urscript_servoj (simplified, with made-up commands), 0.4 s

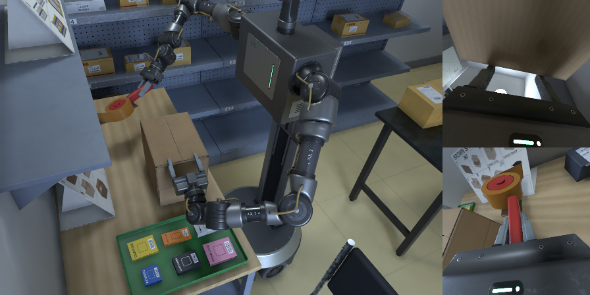R joints 75 81 -108 127 -3 -23 -80, 498 -354 210, 74 37 -56, 24 -92 -29, 21. L joints 36 39 -52 84 -35 60 36, 486 120 233, -9 -96 27, 100 -10 0, 84. Torso joints 817. Base. Camera 807 938 1123, -36 -63 -68, -89 45 6
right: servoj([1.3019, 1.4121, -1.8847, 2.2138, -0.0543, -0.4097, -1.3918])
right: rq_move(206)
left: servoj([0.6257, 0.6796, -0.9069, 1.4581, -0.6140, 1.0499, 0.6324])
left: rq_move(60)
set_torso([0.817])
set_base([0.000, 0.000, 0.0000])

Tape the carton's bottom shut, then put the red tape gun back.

right: servoj([1.5734, 1.2368, -1.7442, 2.2603, -0.5182, -0.3187, -0.7998])
right: rq_move(255)
left: servoj([0.6309, 0.6817, -0.9225, 1.4455, -0.6190, 1.0503, 0.6195])
left: rq_move(58)
set_torso([0.818])
set_base([0.000, 0.000, -0.0003])
